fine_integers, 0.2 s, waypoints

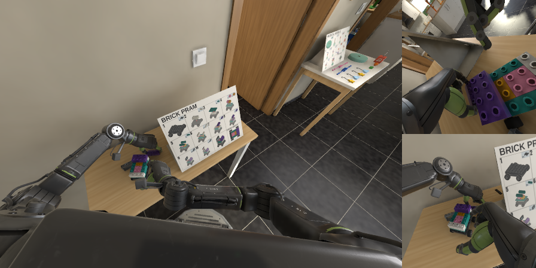R 259 256 878, -9 72 -69, 99 13 0, 57, tips 15 -2 124, 15 96 126, 7 43 74, -10 40 66, -22 39 60. L 409 299 795, 9 2 -100, -22 98 0, 38, tips 15 -11 125, 15 -84 125, 7 -44 64, -9 -41 57, -21 -41 52. Base. Camera 95 11 1424, 59 6 -81, 11 -99 0
25923,25581,87781,-16159,-18357,-6898,5680,1510,-208,12432,1468,9623,12575,655,4321,7426,-1002,4015,6593,-2151,3886,5956,40895,29932,79546,-3365,30301,173,3786,1473,-1107,12460,1485,-8405,12547,659,-4381,6378,-949,-4073,5717,-2140,-4065,5169,0,0,0

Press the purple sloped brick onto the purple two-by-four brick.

28679,25327,86195,-16057,-18471,-6960,5175,1510,192,12433,1468,9322,12575,656,4323,7438,-1007,4046,6554,-2080,3928,5792,39458,31904,85863,-3370,30300,168,2373,1574,-2791,12300,1611,-6730,12412,658,-4424,6299,-1030,-4241,5620,-2114,-4085,5112,14,9,-5
